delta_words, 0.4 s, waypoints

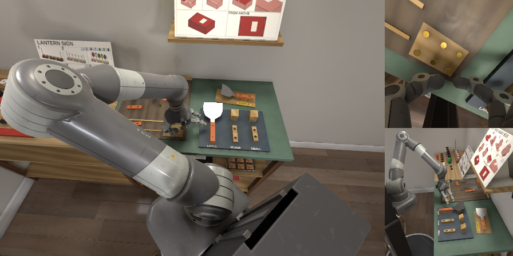R -63 715 475, 1 100 0, 90 -1 43, 13, tips 0 -19 158, 30 124 157, 0 17 160, -30 125 157. Base. Head -40 56. Camera 770, 0 83 56, 100 0 0

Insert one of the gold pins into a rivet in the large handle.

R right 1 down 32 ccw 1 close 1t500500500i500500500m500500500r500500500 B500500500
